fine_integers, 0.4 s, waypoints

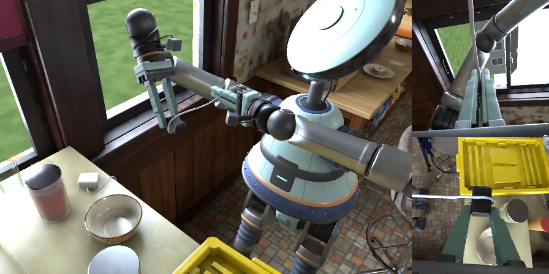R 433 -175 334, 23 59 -78, 97 -9 22, 29. L 254 -184 330, -19 -97 -12, -8 -10 99, 3. Camera 877 298 792, -61 -50 -61, -65 76 3
43331,-17470,33416,-19396,-19154,-8827,2894,25396,-18370,32985,16767,-2126,-1048,337

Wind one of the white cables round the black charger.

40501,-16459,36073,-19116,-19252,-8710,0,27336,-17816,24661,15262,-8487,4094,625
